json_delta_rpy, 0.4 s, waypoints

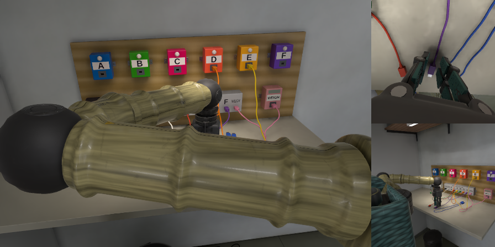R 376 -659 36, 1 7 -100, -100 6 0, 28. Base. Camera 386 39 527, 6 -89 -44, -100 -6 -3

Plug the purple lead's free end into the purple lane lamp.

{"arm": {"position": {"x": -0.5, "y": 1.1, "z": -17.1}, "rotation": {"roll": -0.1, "pitch": -0.2, "yaw": -0.1}}}
